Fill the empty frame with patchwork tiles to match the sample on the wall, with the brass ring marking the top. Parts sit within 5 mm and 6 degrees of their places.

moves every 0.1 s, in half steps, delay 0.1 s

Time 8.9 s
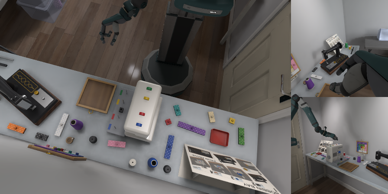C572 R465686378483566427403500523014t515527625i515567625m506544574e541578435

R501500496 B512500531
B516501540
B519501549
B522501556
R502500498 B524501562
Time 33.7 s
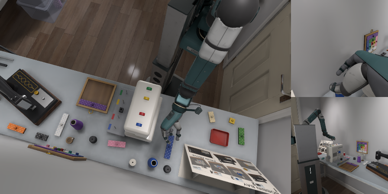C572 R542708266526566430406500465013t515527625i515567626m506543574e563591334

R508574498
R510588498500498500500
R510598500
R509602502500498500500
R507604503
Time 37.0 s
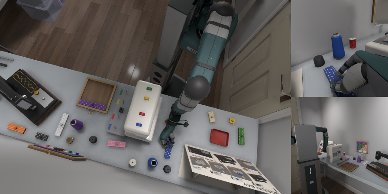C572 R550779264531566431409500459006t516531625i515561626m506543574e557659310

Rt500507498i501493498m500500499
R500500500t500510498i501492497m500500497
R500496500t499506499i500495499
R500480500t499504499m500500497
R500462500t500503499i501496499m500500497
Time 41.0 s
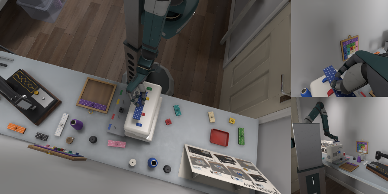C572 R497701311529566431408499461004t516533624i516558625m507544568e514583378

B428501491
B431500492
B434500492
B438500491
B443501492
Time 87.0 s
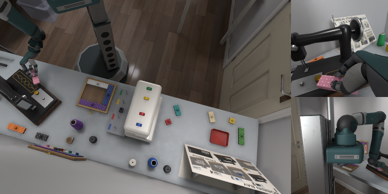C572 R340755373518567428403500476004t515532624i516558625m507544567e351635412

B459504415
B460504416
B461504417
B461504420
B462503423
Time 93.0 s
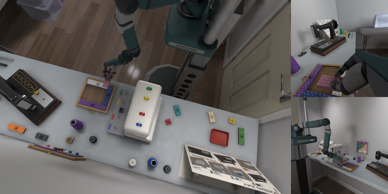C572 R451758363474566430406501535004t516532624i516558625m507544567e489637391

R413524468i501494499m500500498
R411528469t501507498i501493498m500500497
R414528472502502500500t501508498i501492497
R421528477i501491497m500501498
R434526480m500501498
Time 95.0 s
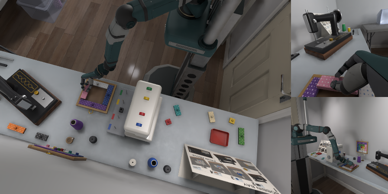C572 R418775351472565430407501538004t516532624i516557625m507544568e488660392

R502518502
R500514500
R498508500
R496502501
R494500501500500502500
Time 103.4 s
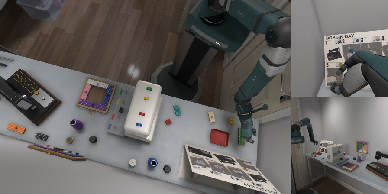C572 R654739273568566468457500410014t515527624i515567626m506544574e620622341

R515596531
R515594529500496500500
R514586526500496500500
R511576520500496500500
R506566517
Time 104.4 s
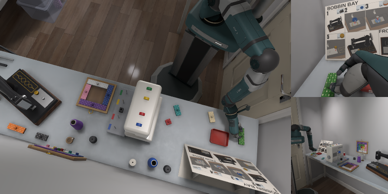C572 R658772282569566471461500408014t515527624i515567626m506544574e626653337

hold
hold
R517504494500496500500
R533508491500494500500
R535520490500494500500
R525530492
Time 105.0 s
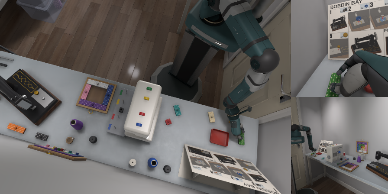C572 R664774280570566473464500407014t515527624i515567626m506544574e628655338

R512530497500498500500
R502524500
R500514500
hold
hold
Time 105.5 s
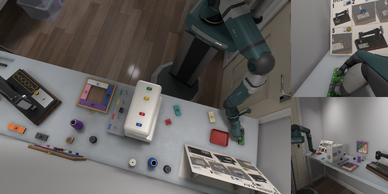C572 R665779280570566474465500406014t515527624i515567626m506544574e629661339

R498500500
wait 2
Rt500504500i501494500
hold
Rt500504500
Rt499504500i500494500
Ri500495500
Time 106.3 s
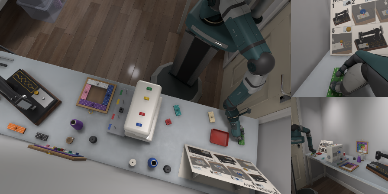C572 R665779280570566473465500406007t516531624i516561626m506544574e629661339

Rt499504500i500494500
Rt500504500i500499500
Rt500502499i501496498
Rt500506498i501492497m500500498
Rt501508497i502489496m500500497
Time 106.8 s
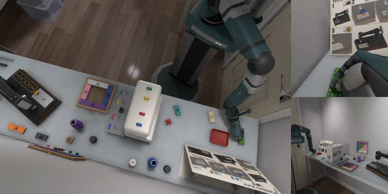C572 R665779280570566474465500406004t515533624i516558625m506544574e629661339

Rt500506498i501493498
Rt500503499i501496499m500500497
R498488500m500500497
R496470501m500500497
R486448503500502500500t500504499m500500497
R475432508500504500500
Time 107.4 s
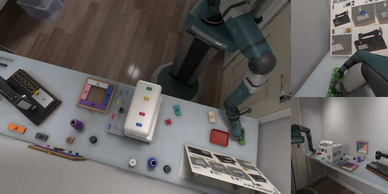C572 R664775280570566473464500407004t515532624i516557625m506544569e628655338

R463420510500506500500
R452412513500508500500t501506499i501495499
R442408515500510500500i501494498m500500498
R436408517500510500500t501507498i501493498
R436408517500512500500t501508498i501492497m500500497
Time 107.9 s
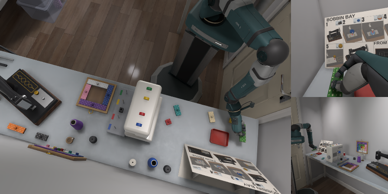C572 R652753283568566468458500409003t515533624i517557626m506544567e621631338

R438410516500512500500t501509497i501491497m500500497
R436408517500512500500
R434408517500512500500m500501498
R436412517500512500500
R438414514500512500500
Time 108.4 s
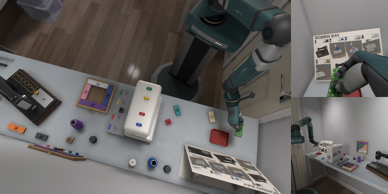C572 R635729287564566461448500414003t515533624i516557625m506545563e610608345

R443422513500512500500
R450432513500512498500
R456444512500510500500
R463452508500508500500t501507498i500493498
R475468506500506500500i500494498
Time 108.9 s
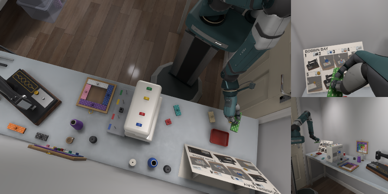C572 R621711291560566455440500420003t515533624i516557625m506545563e602592356

R488486503t501503499i500497499m500499501
Rm500499503
hold
Rm500499503
B503500496
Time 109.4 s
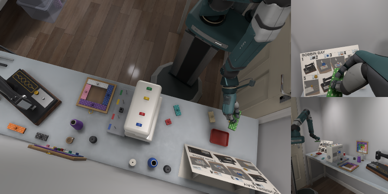C572 R619709291560566454439500421004t516532624i516558626m506544565e601590357

B514500485
B528499468
R492502494 B542498453
B552497442
B559497435
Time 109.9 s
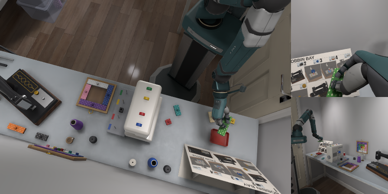C572 R595708280554566447430500428003t516532624i516558626m507544567e581590345

B561496432
R498500500 B559497433
B553497440
B543498450
B531499465
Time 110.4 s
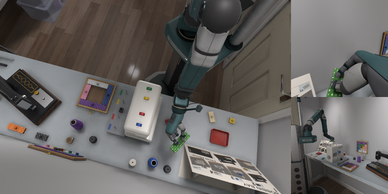C572 R540709263540566436415500447003t516532624i516558626m507544567e544590331

R505496503 B516499483
R507496503
R507498503
hold
hold
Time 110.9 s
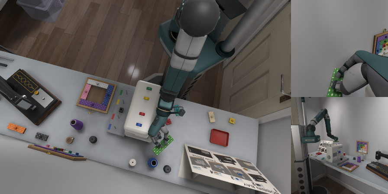C572 R530708262538566435413500450003t516532624i516558626m507544567e539590330

hold
hold
hold
hold
R485490507500504500500
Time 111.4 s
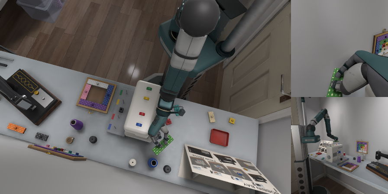C572 R530708262537566435413500450003t516532624i516558626m507544567e538590330

R469480517500508500500
R449476528500514500500
R433478538500518500500
R418482545500522500500
R409484551500524500500t500504499i501495498m500500501
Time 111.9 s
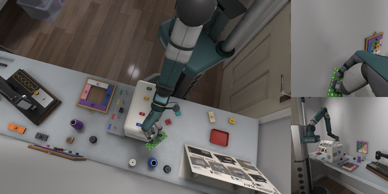C572 R518704268530566431408500460003t516532624i516558626m507544567e533585337

R404490557500526500500t500505499i501494498
R403494559500526502500t500506499m500501499
R403502561500526502500t500508498i501493498m500501498
R405510562500526500500i501492498m500500497
R408520566500528500500t501509497m500500497
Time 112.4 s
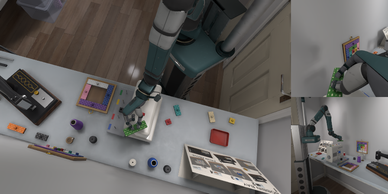C572 R493702282514566426402500482003t515533624i516557625m507544566e523584344

R413530569500526502500t501509498i501491497
R419542570500526502500m500501498
R426552570500524502500t501508498
R432562571500524502500
R438568571500522502500
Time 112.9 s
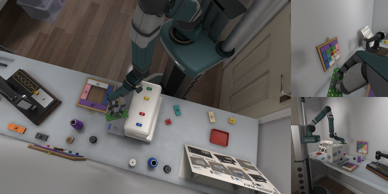C572 R473712299497565424400499504003t515533624i516557625m507545563e507594345

R444572570500522500500
R448576569500522500500
R450578569500520502500
R452578568500520502500
R452576568500520502500
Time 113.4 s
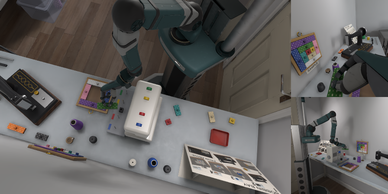C572 R459732317482565426403499522003t515533624i516557625m507545563e488614347

R452576568500520500500
R450576569500520500500
R450574569500520500500
R451570566502518502500
R454566562502516502500
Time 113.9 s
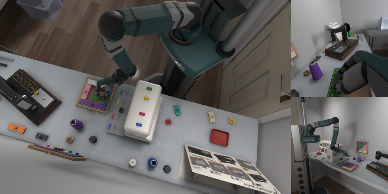C572 R446752333469565430408499539003t515533624i516557625m507545563e476635357

R459560554500514500500
R465552547500514500500
R473544537500510500500
R480536527502506500500
R487520517502504500500
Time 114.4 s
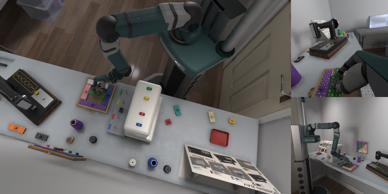C572 R437766345462565434413498549003t515533624i516557625m507545563e472648365

Rt502506498i501495498
Rt501504499i500497499m500499502
Rm500499503
R500500498m500499503
R495502485500498500500m500500503
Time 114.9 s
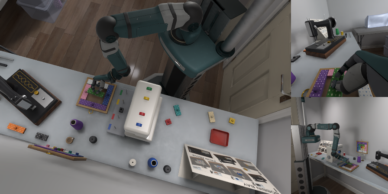C572 R435767346461565435413498550004t516533624i516558626m507544565e472649365

R489506472500494500500
R486514464502492498500
R486522466502494498500
R491524477502496498500
R497522488t500505498i501495498
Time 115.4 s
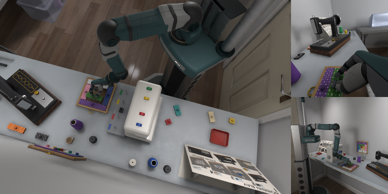C572 R433771339465566433411499546004t516533624i516558626m507544567e473652361

R500512498t500504499i500496499
R500504500
hold
R500500500i501496499
R500500500500500500500
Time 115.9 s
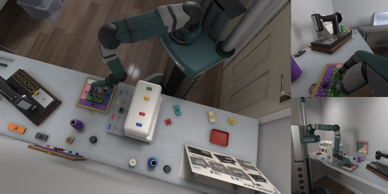C572 R432773338466566433411499545004t515533624i516558626m507544567e473653361

R500502500498500500500
R500504502497502503500
R502508502
R502514500
R500516500
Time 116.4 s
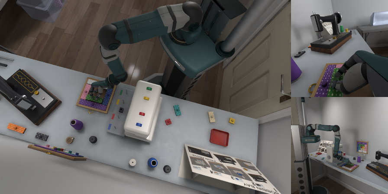C572 R433775338465565433411499546004t515533624i516558626m507544567e473656361

R498516500
R500510500
R500504498
hold
R500500498
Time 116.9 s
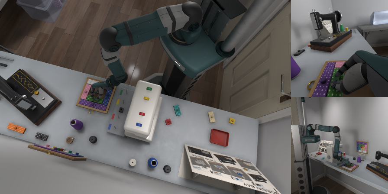C572 R432778338465565433411499546004t515533624i516558626m507544567e473658361

R500500498
hold
hold
Rt500503499i500497499
Rt500501500i500499500
Rt500499500i500501500
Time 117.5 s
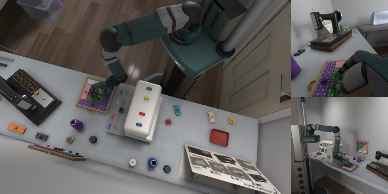C572 R432778338465565432411499545004t515533624i516558626m507544567e473658361

Rt500497500i500503500
Rt500495500i500505500
Rt500493500i499509500m500500502
Rt500497500i499507500
Rm500501503
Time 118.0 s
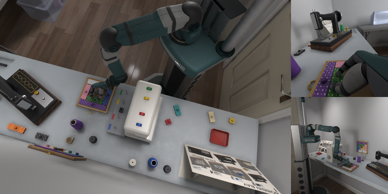C572 R432778338465565432411499545014t515526624i515566626m507544569e473658361

Rm500500502
Rm499500502
R500496500500500500500i500499499m499500502
R502478498m500500502
R503456495m500500502
R506434488500498500500
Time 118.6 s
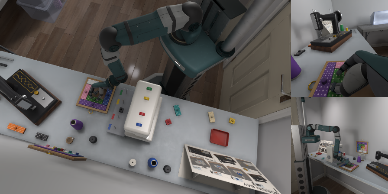C572 R432775338465565432411499545014t515527624i515567625m506544572e473654361

R508420480500496500500m500500501
R515410466500492500500m500499501
R522404454500490500500
R528404444500486500500
R535408437500484500500m500500501
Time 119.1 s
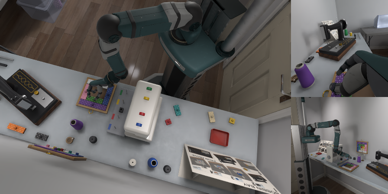C572 R436752330469565430408499539013t515527624i515567625m506543574e478630355

R540414432500484500500
R543420429498482500500
R549426425500480500500
R552430423500480498500
R556434422500478498500
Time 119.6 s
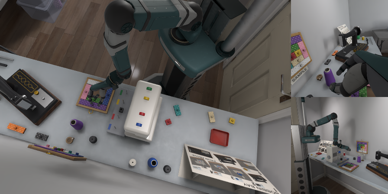C572 R447731313481565427403499524013t515527624i515567625m506543574e491609348

R562440420500478500500
R566446419500476500500
R572450420500476500500
R577456423500476500500
R582462426500476498500
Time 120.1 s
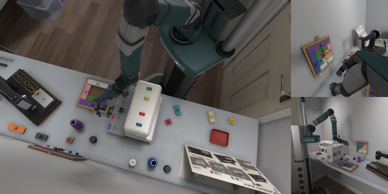C572 R464716292496565424400499504013t515527624i515567625m506543574e507596342

R586468427498476498500
R591474430500474500500
R596480435500474500500
R599488441500474500500
R603494446500474498500
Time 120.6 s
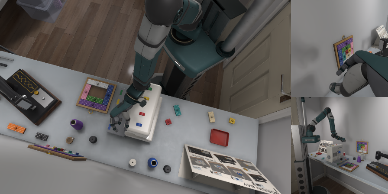C572 R488709275513565426402499482013t515527624i515567625m506543574e521591337

R605500449500474498500
R609504455500474500500
R610510459500474500500
R611516465500474500500
R612522470500474498500
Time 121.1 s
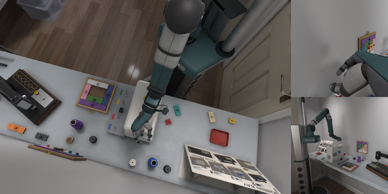C572 R515710264530566431408500460013t515527624i515567625m506543574e533592329

R612526479500474498500
R611530485500476500500
R611534491500476500500
R611540500500476500500
R609544508500476500500
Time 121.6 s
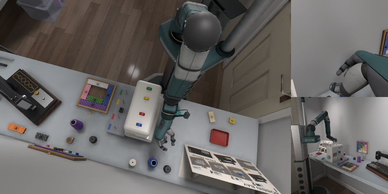C572 R544718259544566439420500441013t515527624i515567625m506543574e545599320

R605546513500476500500
R601550522500478500500
R599554529500478498500
R595556538500478500500
R590558543500478500500
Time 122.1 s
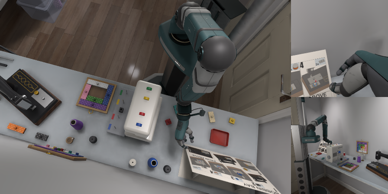C572 R570731265556566450434500425013t515527624i515567625m506543574e560612312

R585560550500478500500
R580562556500478500500
R577562558500478500500
R573564561502478500500
R568564567502480500500
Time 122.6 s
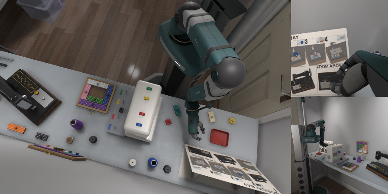C572 R591747279564566462450500414013t515527624i515567625m506543574e576630308

R564564567500478498500
R561562568500480498500
R554560566500480500500
R546554559500482500500
R538548551500484500500
